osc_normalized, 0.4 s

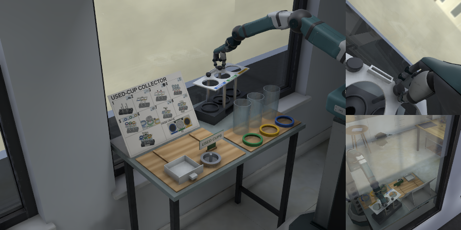R 27 -761 225, 0 0 -100, -6 -100 0, 4, tips 3 32 125, 26 58 126, 7 44 69. Base. Camera 1557 540 1077, -58 -64 -50, -73 68 -3

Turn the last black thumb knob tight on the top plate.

[0.000, 0.000, 0.000, 0.000, 0.000, 0.000, 0.99, 0.015, 0.005, -0.013, -0.022, -0.001, -0.006, 0.000, 0.000, 0.000, 0.000, 0.000, 0.000]
